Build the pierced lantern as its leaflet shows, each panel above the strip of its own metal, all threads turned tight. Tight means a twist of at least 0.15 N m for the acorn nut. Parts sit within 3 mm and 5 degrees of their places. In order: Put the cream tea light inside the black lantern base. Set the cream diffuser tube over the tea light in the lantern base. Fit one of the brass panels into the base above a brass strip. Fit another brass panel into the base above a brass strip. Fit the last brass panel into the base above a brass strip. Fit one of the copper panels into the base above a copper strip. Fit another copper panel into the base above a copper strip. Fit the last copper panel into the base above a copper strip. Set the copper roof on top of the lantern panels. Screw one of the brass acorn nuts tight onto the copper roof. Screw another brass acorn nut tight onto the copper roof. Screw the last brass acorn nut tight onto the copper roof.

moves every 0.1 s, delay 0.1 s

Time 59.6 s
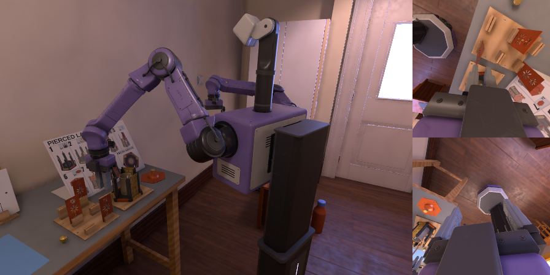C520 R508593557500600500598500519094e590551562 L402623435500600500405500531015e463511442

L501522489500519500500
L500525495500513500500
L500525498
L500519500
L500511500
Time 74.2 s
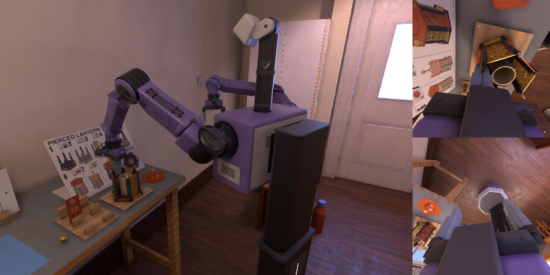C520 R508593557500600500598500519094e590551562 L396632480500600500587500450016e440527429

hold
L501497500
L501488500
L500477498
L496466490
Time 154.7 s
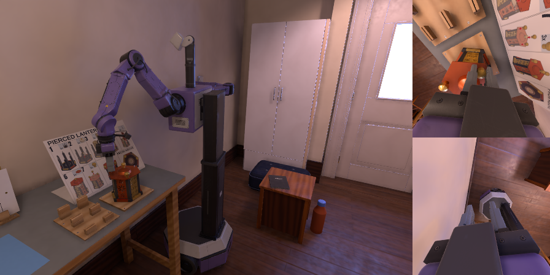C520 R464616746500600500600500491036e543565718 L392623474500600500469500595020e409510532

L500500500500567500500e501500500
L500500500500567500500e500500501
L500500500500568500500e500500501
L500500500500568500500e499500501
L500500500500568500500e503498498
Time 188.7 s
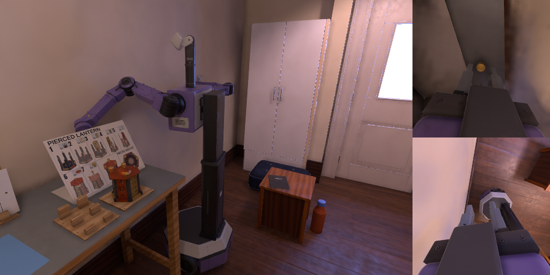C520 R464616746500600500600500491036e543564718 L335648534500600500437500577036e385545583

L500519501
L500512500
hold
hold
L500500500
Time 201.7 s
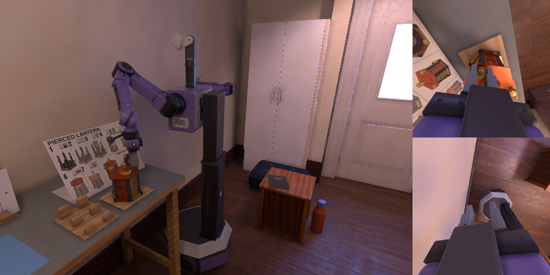C520 R464616746500600500600500491036e543564718 L414623486501600500536500407020e389524553

L500500500500570500500
L500500500500570500500e504495498
L500500500500570500500
L500500500500570500500e505495498
L500500500500570500500
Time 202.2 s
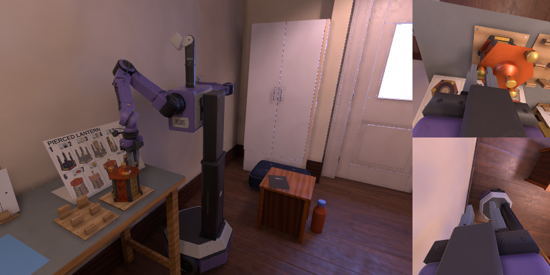C520 R464616746500600500600500491036e543564718 L414623486501600500447500415020e391522552

L500500500500569500500e506494497
L500500500500569500500
L500500500501570500500e508492495
L500500500501570500500
L500500500500570500500e510491494
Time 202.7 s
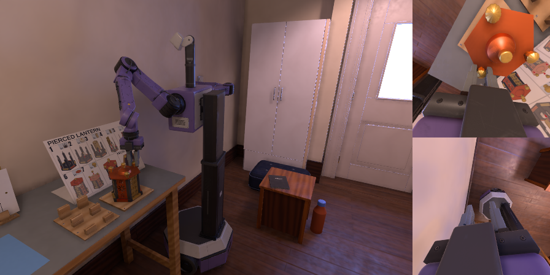C520 R464616746500600500600500491036e543564718 L414623486500600500401500513020e394518551

L500500500500570500500
L500500500500570500500e511489494
L500500500500570500500
L500500500500570500500
L500500500500570500500e516488492
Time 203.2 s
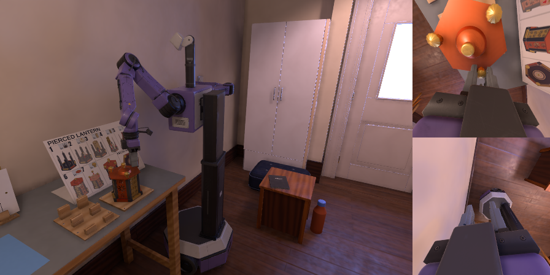C520 R464616746500600500600500491036e543564718 L414623486500600500451500587020e399514548

L500500500500570500500
L500500500500569500500
L500500500500569500500e520487489
L500500500500570500500
L500500500500570500500e523488488
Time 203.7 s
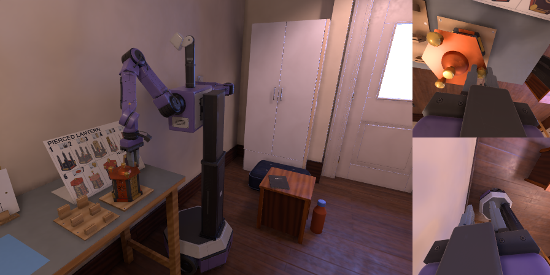C520 R464616746500600500600500491036e543565718 L414623486500600500558500581020e407508544

L500500500501570500500
L500500500501566500500e525490487
L500500500501547500500
hold
L500500500500508500500
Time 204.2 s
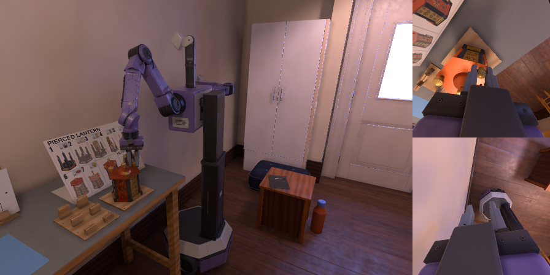C520 R464616746500600500600500491036e543565718 L414623486500600500600500505020e417504539

hold
hold
hold
L500500500500477500510
L500500500500453500509e481507510
L500500500500436500500
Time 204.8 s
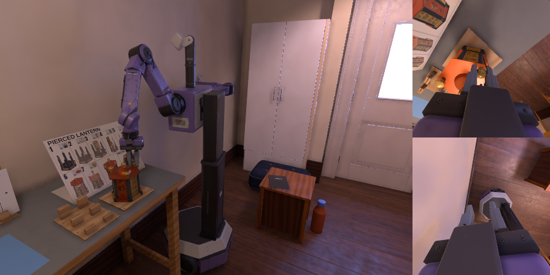C520 R464616746500600500600500491036e543565718 L414623486500600501600500507020e417504539

L500500500500431500500e473512514
L500500500500430500500
L500500500500430500500e475514513
L500500500500430500500
L500500500500430500500
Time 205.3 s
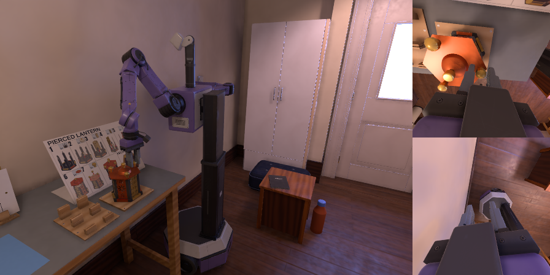C520 R464616746500600500600500491036e543565718 L414623486500600500549500587029e407509544

L500500500500429500500e482514510
L500500499500429500500
L500500499500430500500e483514509
L500500500500430500500
L500500500500430500500
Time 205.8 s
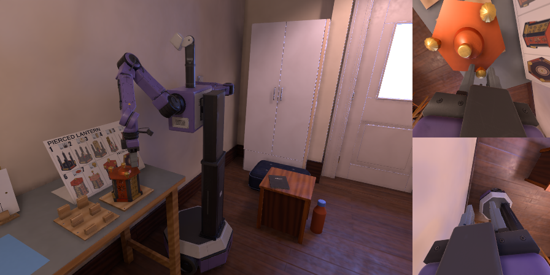C520 R464616746500600500600500491036e543565718 L414623486500600500449500586029e399514549

L500500500500430500500e488511506
L500500500500430500500
L500500500500429500500e490511505
L500500500500429500500
L500500500500429500500e492509504
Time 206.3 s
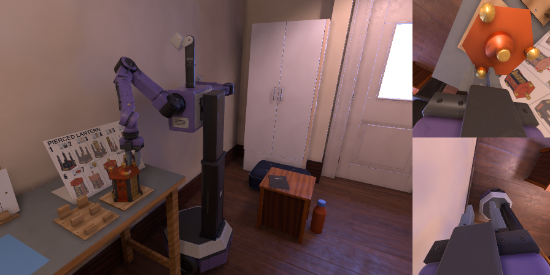C520 R464616746500600500600500491036e543565718 L414623486500600500400500500029e394519551

L500499500500430500500
L500500500500430500500e493508503
L500500500499430500500
L500500500499430500500e494507503
L500500500500429500500
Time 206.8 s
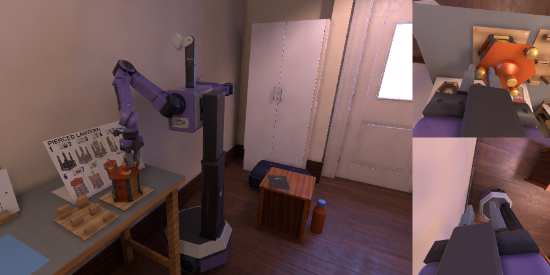C520 R464616746500600500600500491036e543565718 L414623486501600500450500414029e391523553

L500500500500429501500e495506501
L500500500500429500500
L500500500500430500500
L500500500500430500500e497504502
L500500500500433500500
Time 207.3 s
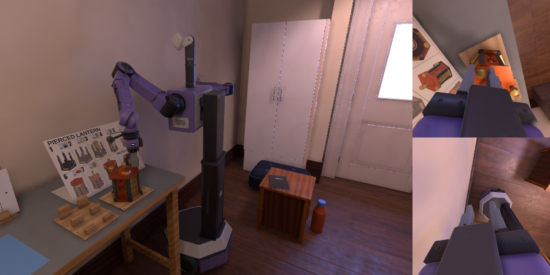C520 R464616746500600500600500491036e543565718 L414623486500600500540500408029e389524553

L501500500500452500500
hold
L500500500
hold
hold
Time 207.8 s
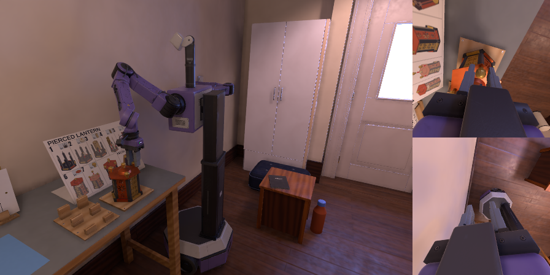C520 R464616746500600500600500491036e543565718 L414623486500600501591500458029e389525553

hold
L500500500500522500471e499501501
L500500500500543500500
L500500500500560500500e501499500
L500500500500565500500
L500500500500566500500e502497500
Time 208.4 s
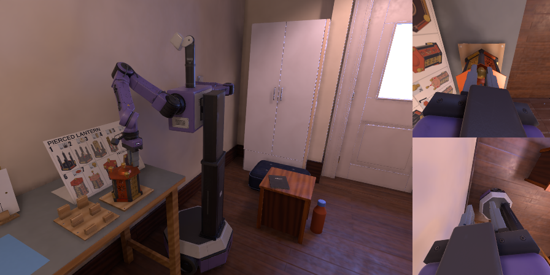C520 R464616746500600500600500491036e543565718 L414623486500600501569500427020e389525553

L500500500500566500500
L500500500500566500500e502496499
L500500500500566500500
L500500500500566500500e503496499
L500500500500566500500
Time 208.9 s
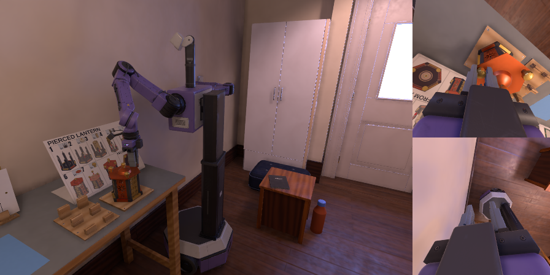C520 R464616746500600500600500491036e543564718 L414623486501600500478500402020e390523553

L500500500500566500500e505495499
L500500500500566500500
L500500500500566500500e506493497
L500500500500567500500
L500500500500567500500e506493496
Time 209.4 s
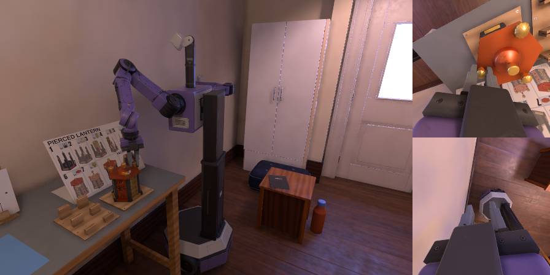C520 R464616746500600500600500491036e543565718 L414623486500600499407500464020e392520552

L500500500500566500500
L500500500501566500500e508492495
L500500500501564500500
L500500500500552500500
L500500500500538500500e505495497
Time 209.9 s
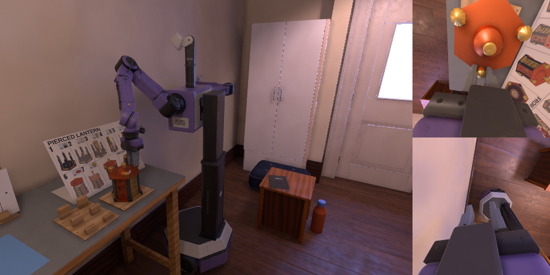C520 R464616746500600500600500491036e543565718 L414623486500600500418500557020e396517550

L500500500500527500500
L500500500500523500500
L500500500500522500500
L500500500500524500500
L500500500500536500500e507495496
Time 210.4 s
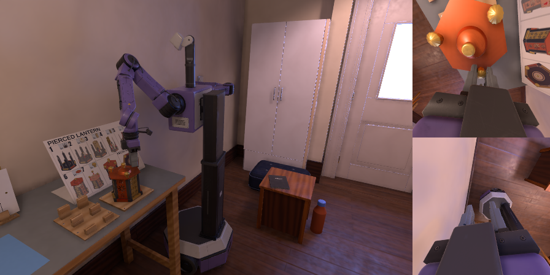C520 R464616746500600500600500491036e543564718 L414623486500600500452500588020e398515549

L500500500500550500500
L500500500500561500500e513490493
L500500500500565500500
L500500500500566500500e517489491
L500500500500563500500
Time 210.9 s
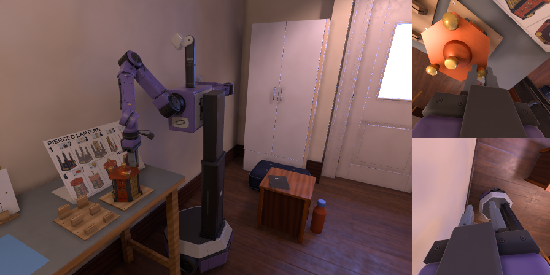C520 R464616746500600500600500491036e543565718 L414623486500600500521500598020e403511546

L500500500500551500500
L500500500501538500500
L500500500501527500500e508495495
L500500500501523500500
L500500500500522500500
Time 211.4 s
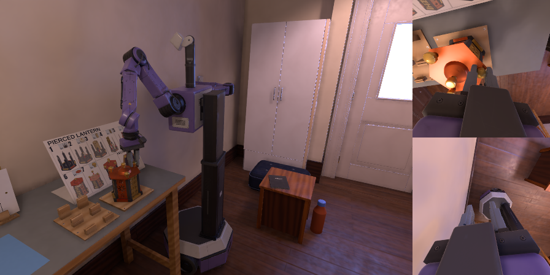C520 R464616746500600500600500491036e543565718 L414623486500600500578500562020e410507543

L500500500500524500500
L500500500500536500500e512494494
L500500500500547500500
L500500500500539500500
L500500500500522500500
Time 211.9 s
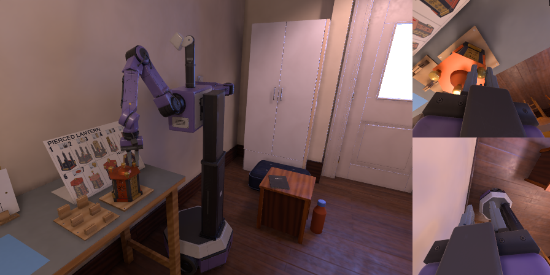C520 R464616746500600500600500491036e543565718 L414623486500600500598500518020e414505541

hold
hold
hold
L500500500500477500510e489505505
L500500500500454500509
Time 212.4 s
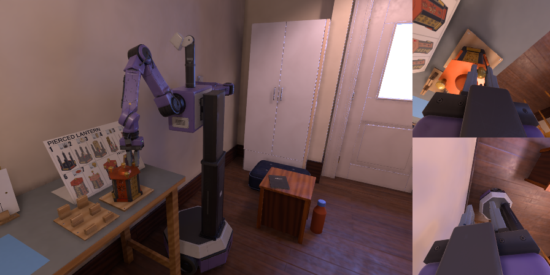C520 R464616746500600500600500491036e543565718 L414623486500600500600500499020e416504540

L500500500500436500500e474512513
L500500500500431500500
L500500500500430500500e475514513
L500500499500429500500
L500500499500429500500e479514511
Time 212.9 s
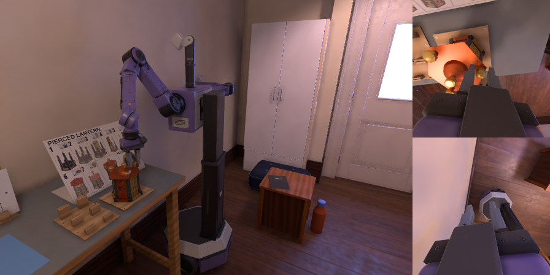C520 R464616746500600500600500491036e543565718 L414624486500600500569500573029e407508544

L500500499500430500500
L500500500500430501500e482513509
L500500500500430501500
L500500500500430500500
L500500500500430500500e487512507
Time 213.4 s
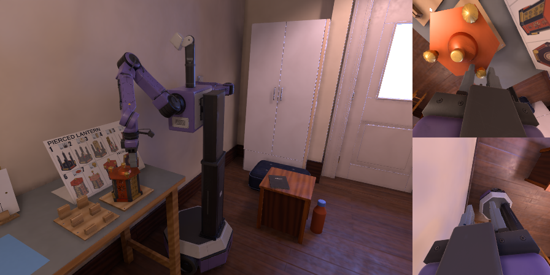C520 R464616746500600500600500491036e543564718 L414623486500600500471500596029e399514548

L500500500500430500500
L500500500500429500500e489512506
L500499500500429501500
L500499500500429501500e491510505
L500500500500430500500
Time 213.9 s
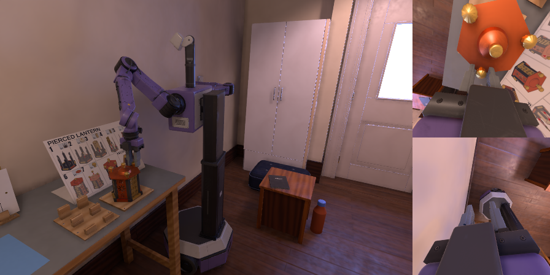C520 R464616746500600500600500491036e543565718 L414623486500600499403500524029e394519551

L500500500500430500500e491510503
L500500500500430500500
L500500500500429500500e494507502
L500500500500429501500
L500500500500429500500e495507502
